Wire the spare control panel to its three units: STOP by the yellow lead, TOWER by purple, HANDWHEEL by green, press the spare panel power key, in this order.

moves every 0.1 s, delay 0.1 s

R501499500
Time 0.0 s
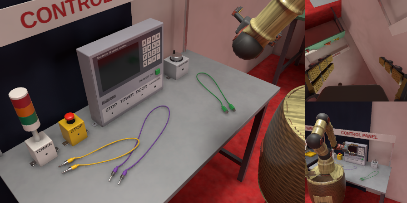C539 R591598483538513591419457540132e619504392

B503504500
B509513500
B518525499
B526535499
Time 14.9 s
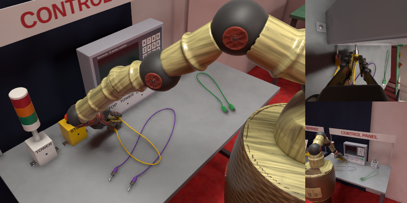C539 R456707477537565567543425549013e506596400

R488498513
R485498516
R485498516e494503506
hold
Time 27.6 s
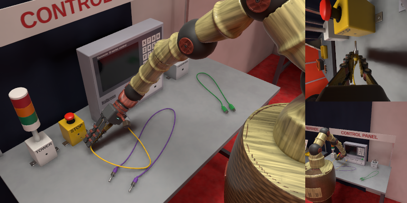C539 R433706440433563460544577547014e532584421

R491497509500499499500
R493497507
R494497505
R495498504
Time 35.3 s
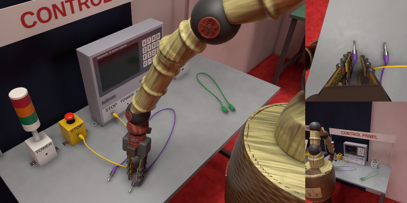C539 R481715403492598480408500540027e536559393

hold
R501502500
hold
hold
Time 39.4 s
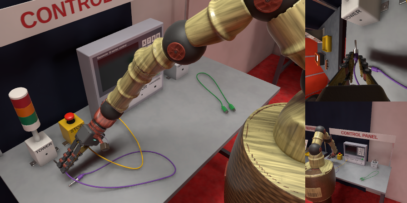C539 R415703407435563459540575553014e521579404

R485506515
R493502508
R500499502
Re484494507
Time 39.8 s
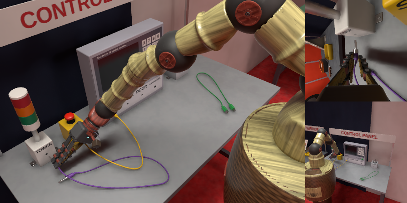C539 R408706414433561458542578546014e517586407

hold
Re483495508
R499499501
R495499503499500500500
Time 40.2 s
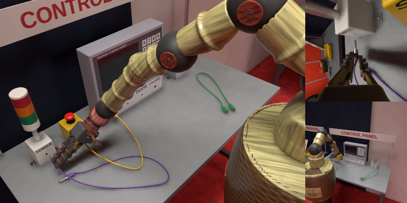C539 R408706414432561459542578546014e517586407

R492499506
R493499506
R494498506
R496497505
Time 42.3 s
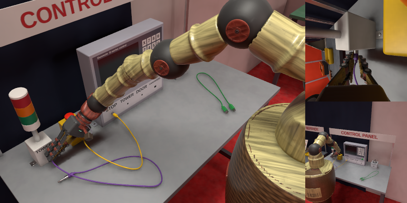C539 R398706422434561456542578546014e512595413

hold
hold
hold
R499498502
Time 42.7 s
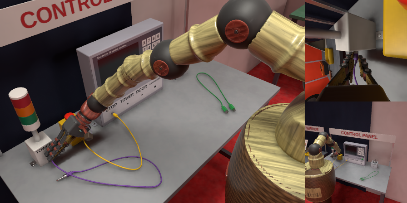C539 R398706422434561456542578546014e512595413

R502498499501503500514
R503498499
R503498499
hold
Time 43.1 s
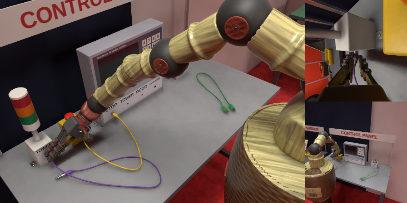C539 R398706422433561458542578546014e513593412

hold
R503497499500500500500
hold
hold
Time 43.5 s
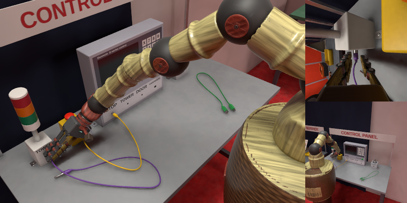C539 R399706422433561459543578545028e513592411

hold
hold
hold
hold
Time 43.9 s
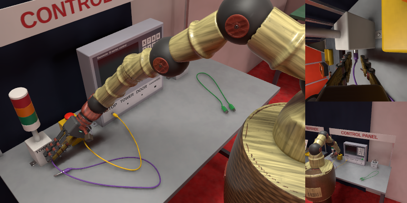C539 R399706422433561459543578546028e513592411

hold
hold
hold
hold
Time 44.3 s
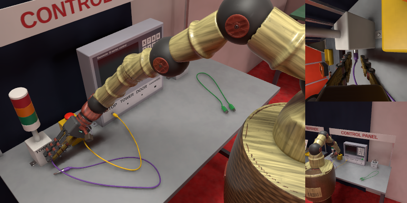C539 R399706422433561459543578546028e513592411

hold
hold
hold
hold
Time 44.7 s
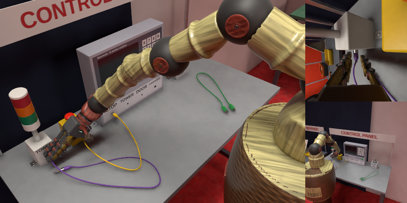C539 R399706422433561459543578546028e513592411

hold
hold
hold
hold
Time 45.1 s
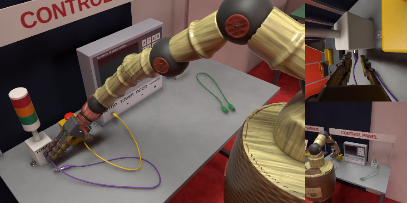C539 R399706422433561459543578546028e513592411

hold
hold
hold
hold
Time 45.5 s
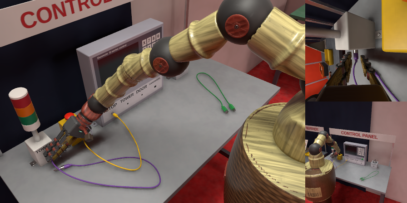C539 R399706422433561459543578546028e513592411

hold
hold
hold
hold
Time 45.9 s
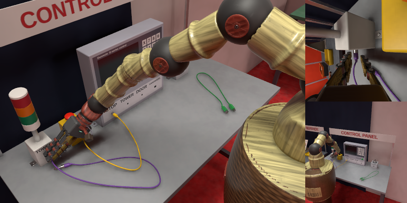C539 R399706422433561459543578546028e513592411

hold
hold
hold
hold
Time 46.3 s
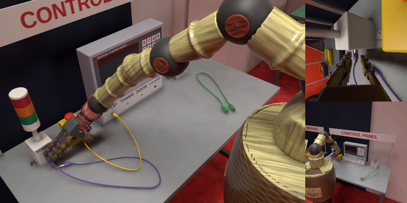C539 R399706422433561459543578546028e513592411

hold
hold
hold
hold
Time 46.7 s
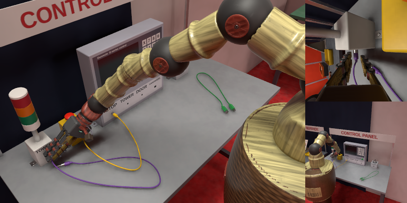C539 R399706422433561459543578546028e513592411

hold
hold
hold
hold
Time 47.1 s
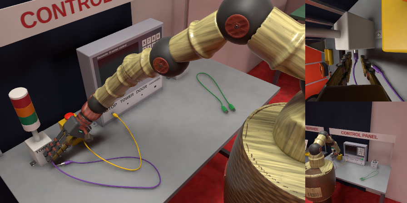C539 R399706422433561459543578546028e513592411

hold
hold
hold
R510492502
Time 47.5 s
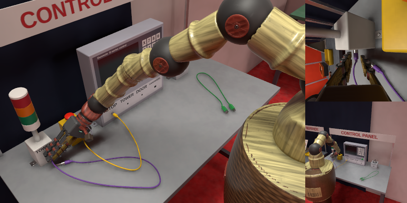C539 R399706422433561459543578546028e513592411

R518486503502498500500
R523484502509494500500
R523487497517489499500
R519491494521485498500
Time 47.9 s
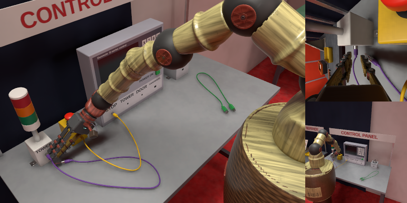C539 R405702423434564460541575552028e516585411

R515495492523482497500
R513497492523481496500
R511497494523480495500
R509497497522479495500
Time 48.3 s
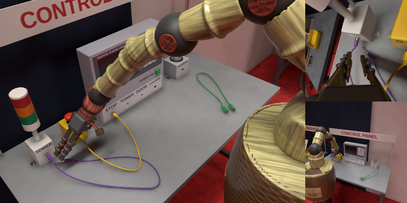C539 R412700420446578468527552581028e516573406

R506497500521478494500
R504498503520478493500
R501499506519478493500
R499500509517478493500
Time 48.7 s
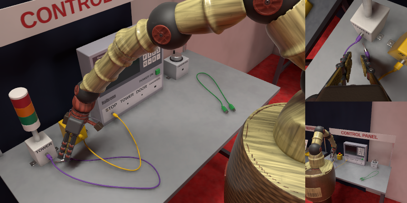C539 R415700420462590479500522597028e512566402

R497499510515479492500
R497499508512483493500
R498499506508488495500
R500498503504494498500
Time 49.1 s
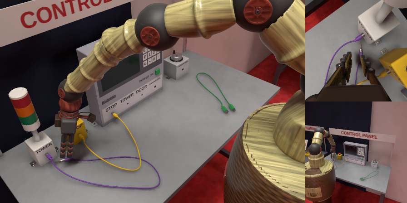C539 R413700423475596489474504597028e505566400

R501497502502498500500
R502498501
R502499500500500500500
R501500501
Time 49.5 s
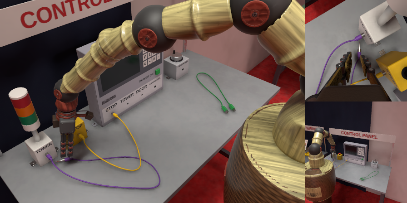C539 R413700425479598493466500594028e504567399

R499509504502503500500
R497518508504505501500
R498522508504504501500
R499520506503503501500
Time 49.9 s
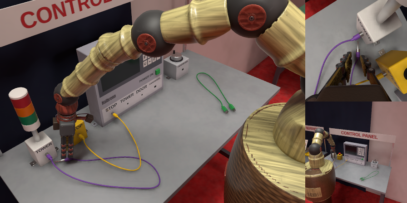C539 R412705426479598496470497595028e503571399

R502519503
R502516501
R501508500
hold
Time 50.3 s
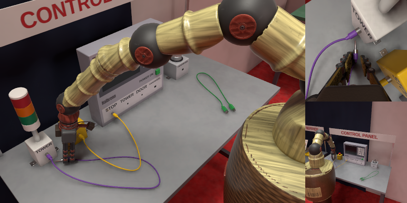C539 R411714428479598499473495596028e502578399

R502500500500500500472
hold
hold
hold
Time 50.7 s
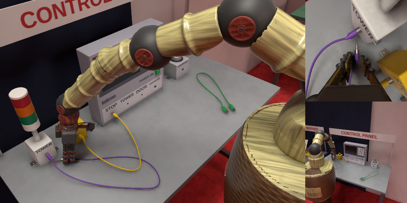C539 R411715428479598499472495596028e501579399

R502499501501500501500
hold
hold
hold
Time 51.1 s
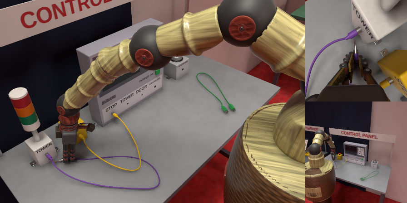C539 R411715428478598500473494596014e502579399

hold
hold
R511494495500501500500
R523489489500502500500
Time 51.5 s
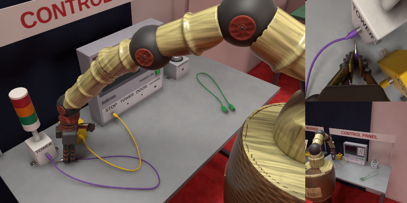C539 R411715428478598500473494596014e502579399

R534484482500505500500
R543483478499507500500
R547486475499510499500
R548490475499513499500
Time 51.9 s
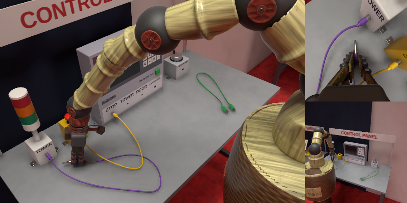C539 R425710420477597501479494598014e507564395

R549492477499514499500e519480485
R550492479498514500500
R552491483497513501500
R553491489495512502500
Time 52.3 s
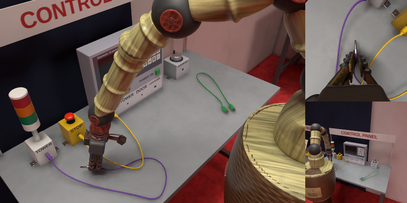C539 R446706409477597505500495600014e517551389

R549491495494510503500
R544491499494508504500
R540492502493507504500e541499501
R536493505493506504500e529497506
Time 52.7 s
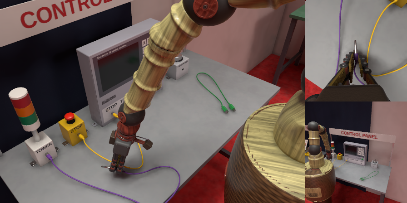C539 R464703406473596502514502599014e535545386

R532495508494505503500
R530495510494505503500e513491513
R534494518492507504500
R553504522488508503500
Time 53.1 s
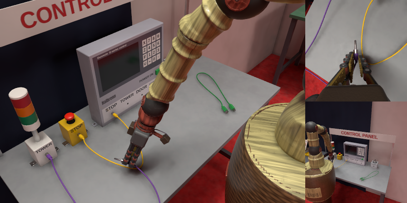C539 R477697410464593496524513596014e547541389

R534488541489509507500
R562518525485507500500
R521490554491509507500
R531504541487508502500
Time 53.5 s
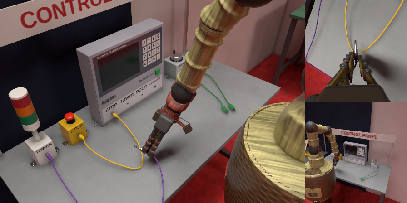C539 R494695426454588487533530589014e558541402

R513497553489509504500
R509500553488508503500
R501502553488508504500
R493503552488508505500
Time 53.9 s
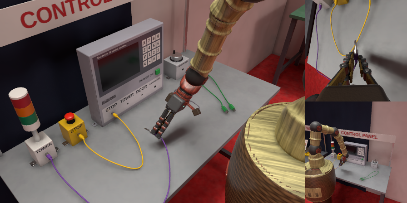C539 R503696443448583477540547579014e562547422

R485505549488508504500
R480507547488507504500
R476508546489507504500
R475508544490507504500
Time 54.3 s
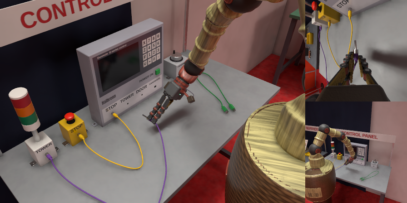C539 R499699467440574468545564563014e562561440

R475507538492506503500
R477507532494504502500
R479506524
R483505516500502501500
